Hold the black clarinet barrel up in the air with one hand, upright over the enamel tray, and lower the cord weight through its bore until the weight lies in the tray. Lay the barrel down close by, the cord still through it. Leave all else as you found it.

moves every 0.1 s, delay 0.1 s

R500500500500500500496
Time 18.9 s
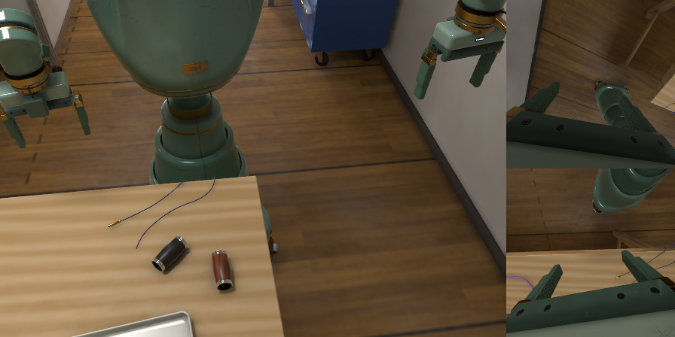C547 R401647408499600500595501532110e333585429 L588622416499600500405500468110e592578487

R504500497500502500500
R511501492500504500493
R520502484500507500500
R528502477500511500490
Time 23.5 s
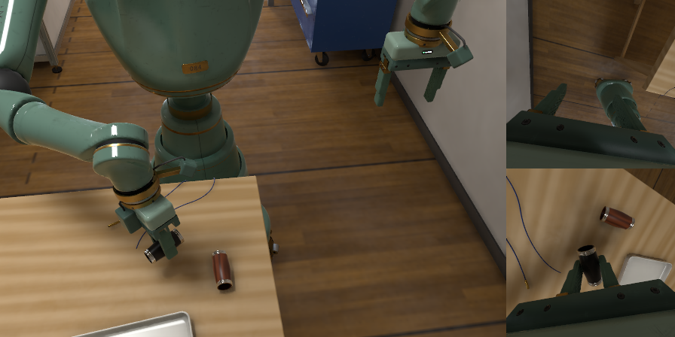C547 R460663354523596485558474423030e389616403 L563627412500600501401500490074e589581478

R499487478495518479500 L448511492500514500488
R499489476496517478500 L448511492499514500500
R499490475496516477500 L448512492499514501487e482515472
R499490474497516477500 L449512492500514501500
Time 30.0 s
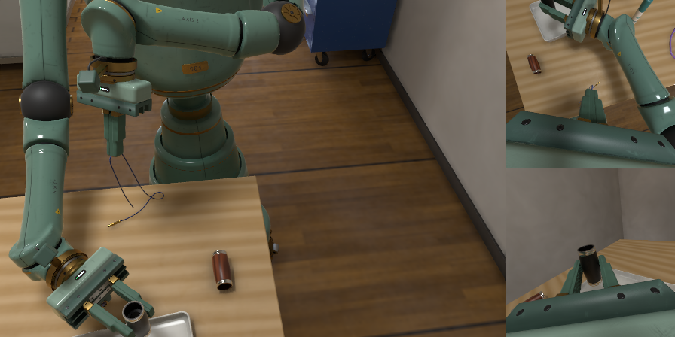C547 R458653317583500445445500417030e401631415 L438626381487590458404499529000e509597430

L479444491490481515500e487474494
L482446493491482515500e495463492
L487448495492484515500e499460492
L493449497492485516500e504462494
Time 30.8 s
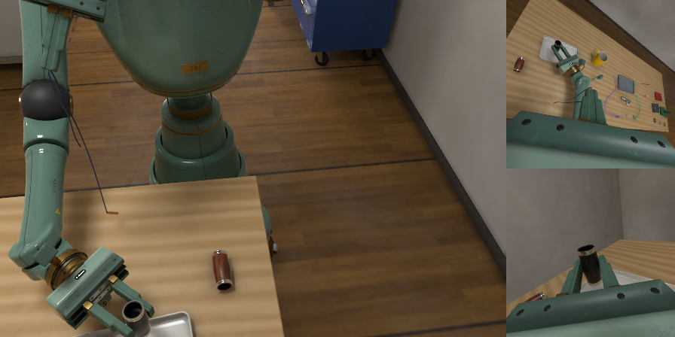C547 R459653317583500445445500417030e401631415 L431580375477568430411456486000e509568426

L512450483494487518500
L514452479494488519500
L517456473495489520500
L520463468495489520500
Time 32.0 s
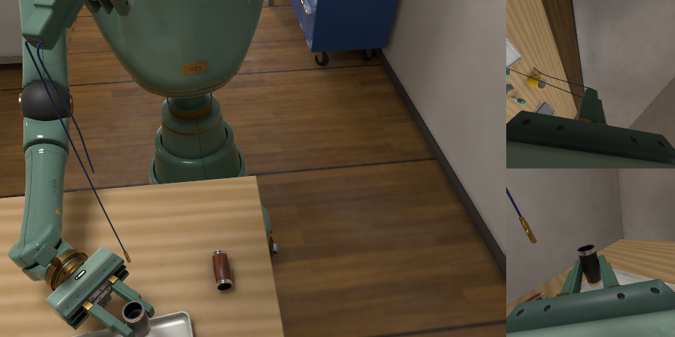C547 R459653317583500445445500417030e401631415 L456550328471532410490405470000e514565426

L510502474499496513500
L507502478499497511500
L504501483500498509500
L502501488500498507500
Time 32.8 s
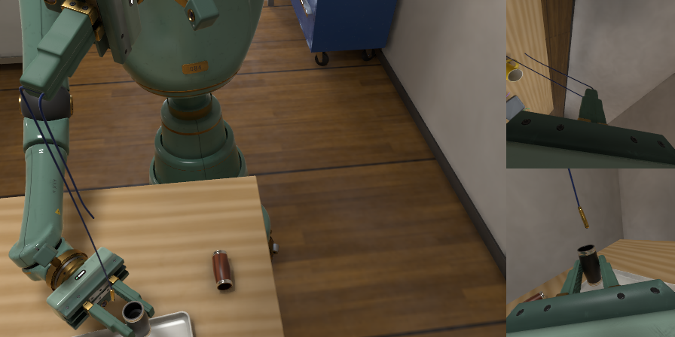C547 R459653317583500445445500417030e401631415 L459551317471526408511405470000e507563427

hold
hold
hold
hold
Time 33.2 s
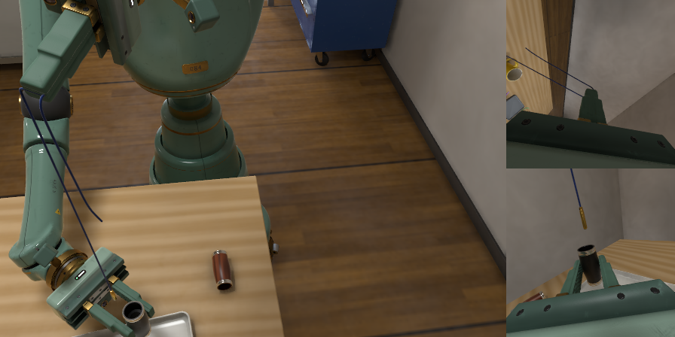C547 R459653317583500445445500417030e401631415 L459551317471526408512405470000e507563427

L500499502
hold
L500499501
hold
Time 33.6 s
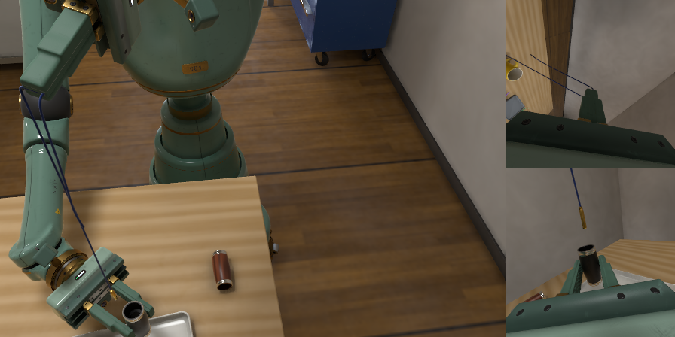C547 R459653317583500445445500417030e401631415 L459551317471526408511405470000e507563427

hold
hold
hold
hold
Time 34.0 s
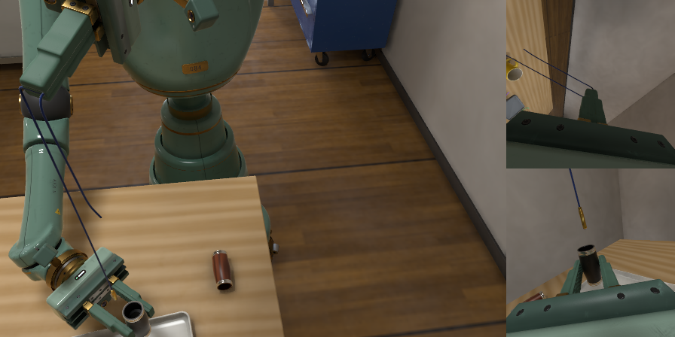C547 R459653317583500445445500417030e401631415 L459551317471526408511405470000e507563427

hold
hold
hold
hold
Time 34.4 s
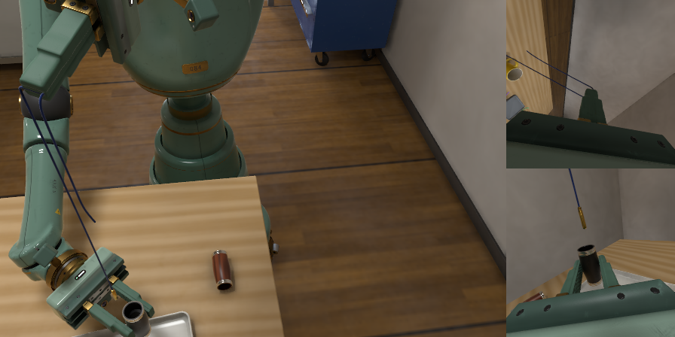C547 R459653317583500445445500417030e401631415 L459551317471526408511405470000e507563427

hold
hold
hold
hold
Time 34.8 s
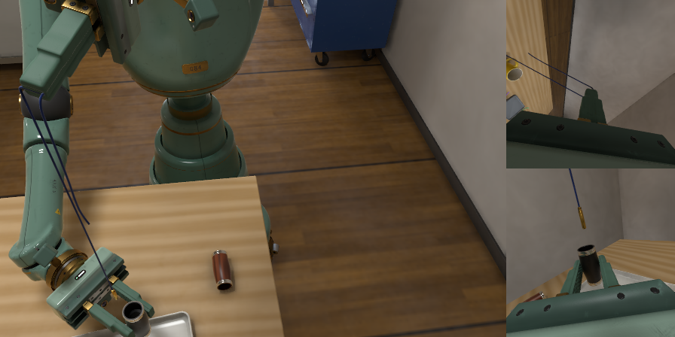C547 R459653317583500445445500417030e401631415 L459551317471526408511405470000e507563427

hold
hold
hold
hold
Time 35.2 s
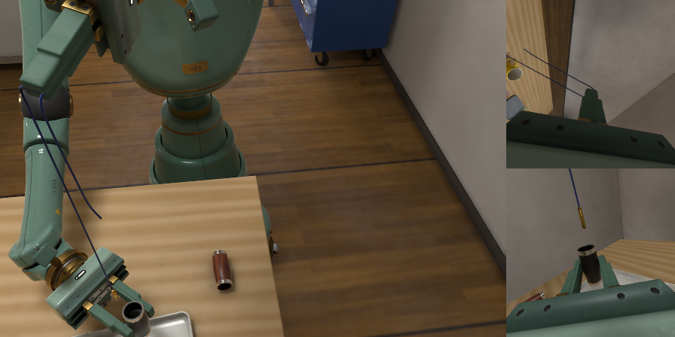C547 R459653317583500445445500417030e401631415 L459551317471526408511405470000e507563427

hold
hold
hold
hold
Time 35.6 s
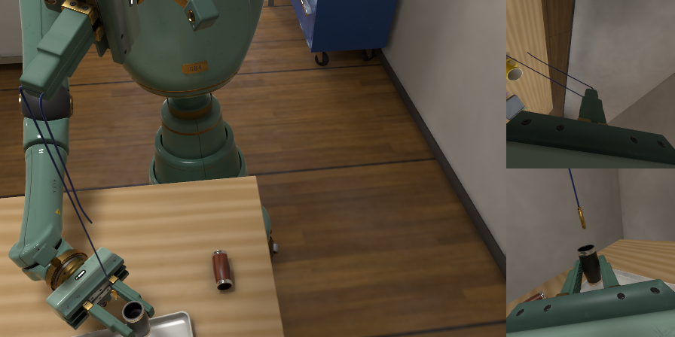C547 R459653317583500445445500417030e401631415 L459551317471526408511405470000e507563427

hold
hold
hold
hold
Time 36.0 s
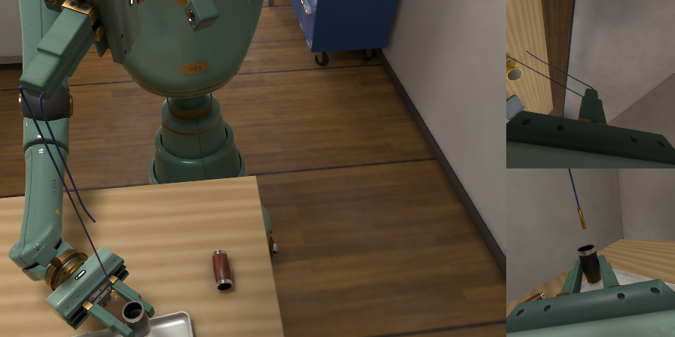C547 R459653317583500445445500417030e401631415 L459551317471526408511405470000e507563427

hold
R496499501 L500505501
R492499502 L500510501
R491500502 L500513501
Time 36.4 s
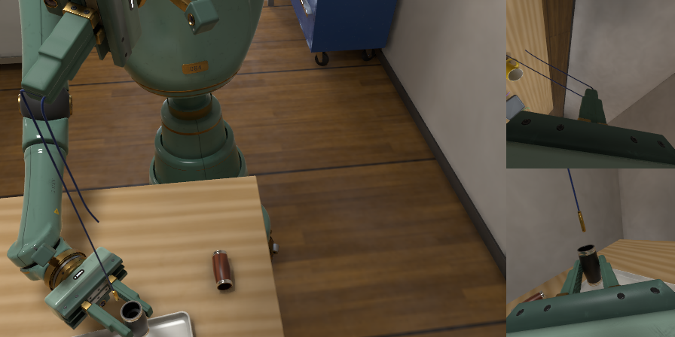C547 R457653317583500445445500417030e400631415 L459554317471526408511405470000e508565427

R492500502 L499513501
R495499501 L500514500
L500514500
L500515501
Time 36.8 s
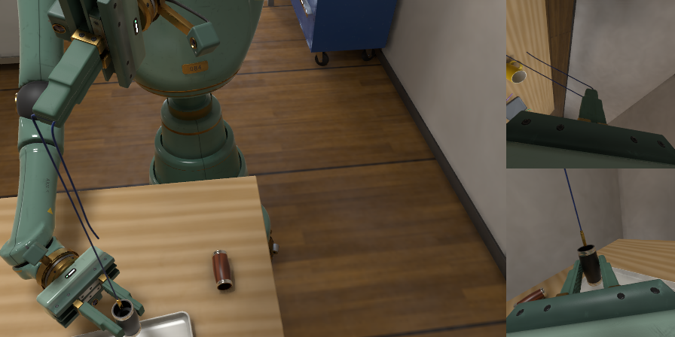C547 R455653317583500445445500417030e399632416 L458560317471526408511405470000e509570426

L500515501
L501518500
L500521501e506512500
L500527501
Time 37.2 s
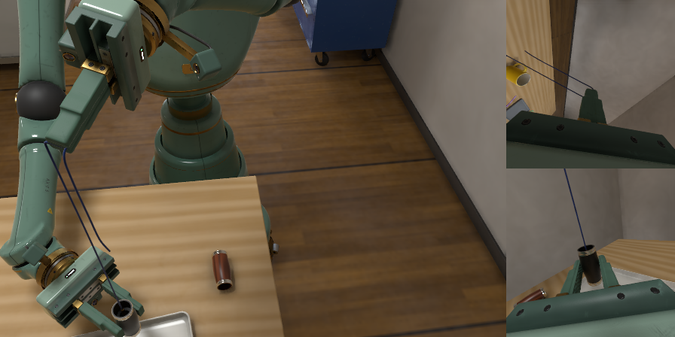C547 R455653317583500445445500417030e399632416 L459568317471526408511405470000e511575426

L500532500
L500534500
L500532501
L500527501
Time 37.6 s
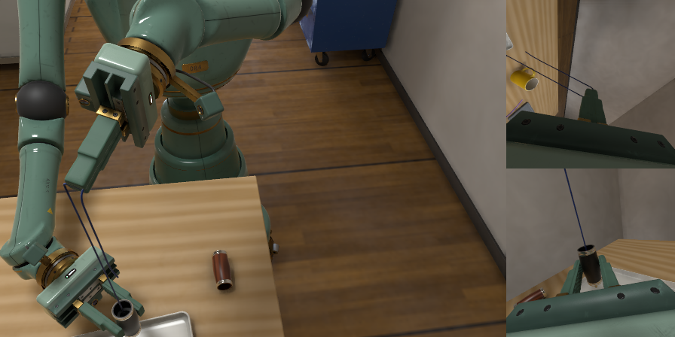C547 R455653317583500445445500417030e399632416 L459584317471526408511405470000e512585427

R501499501 L502522501
R507499504 L508515504e511511501
R515499507 L514509507e520511502
R520499509 L520504508
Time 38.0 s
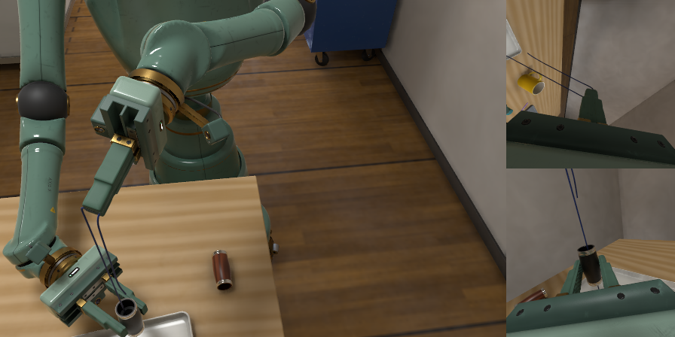C547 R458653318583500445445500417030e399633417 L462590319471526408511405470000e517590428

R520499510 L520503509
R515499508 L514507507
R508500505 L509514504
R504500502 L505519502
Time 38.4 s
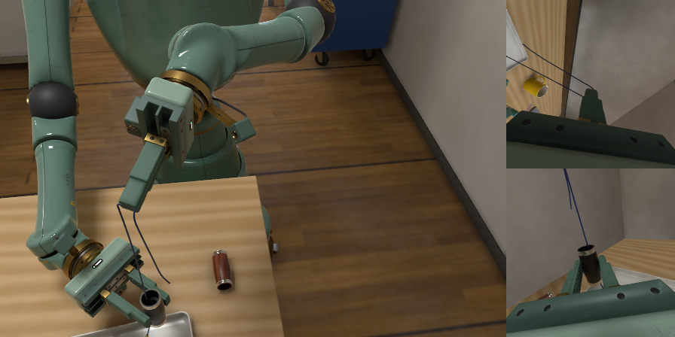C547 R464653322583500445445500417030e402635420 L468594322471526408511405470000e524595430

R503499501 L502521501
R502499501 L501519501
R501499502 L501516501
L501510501
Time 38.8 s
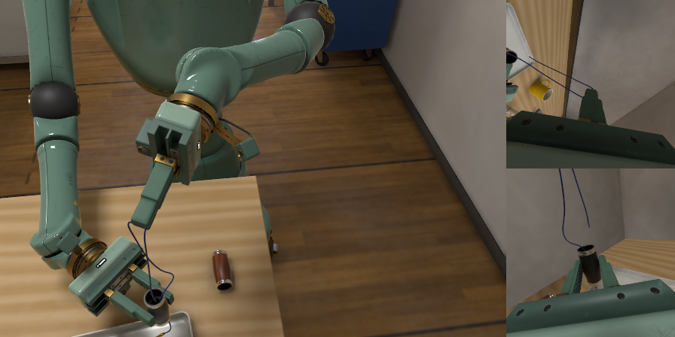C547 R465653322583500445445500417030e402635420 L469602322471526408511405470000e524600432

hold
hold
hold
hold
